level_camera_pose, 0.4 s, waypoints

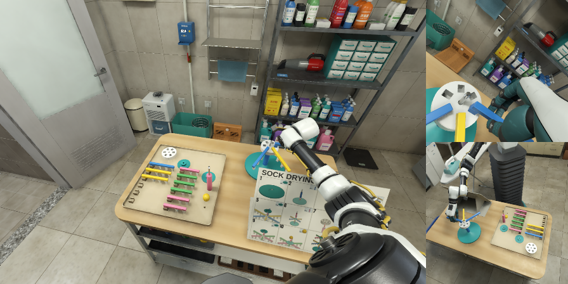R 335 603 651, 1 100 9, 17 -9 98, 6, tips 16 35 124, 24 57 126, 7 56 125, -10 43 56, -22 42 51. Base. Head -30 42. Camera 790, 0 67 74, 100 0 0
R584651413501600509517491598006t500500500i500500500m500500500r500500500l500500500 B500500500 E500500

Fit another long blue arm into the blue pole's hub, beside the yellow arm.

R584654413501600509518491598000t504524490i497487495m498488494
